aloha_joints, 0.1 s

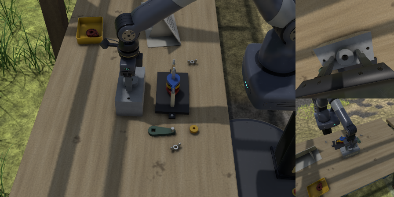R joints -13 52 69 -1 59 -166, 590 119 95, 1 -1 -100, -1 -100 1, 68. Torso joints 564. Base. Camera 471 964 958, 5 -66 -75, -100 -6 -1
[-0.223, 0.904, 1.206, -0.010, 1.024, -2.902, 0.62, 0.564, 0.000, 0.000, 0.000]

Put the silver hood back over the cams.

[-0.222, 0.911, 1.210, -0.010, 1.011, -2.902, 0.62, 0.564, 0.000, 0.000, 0.000]
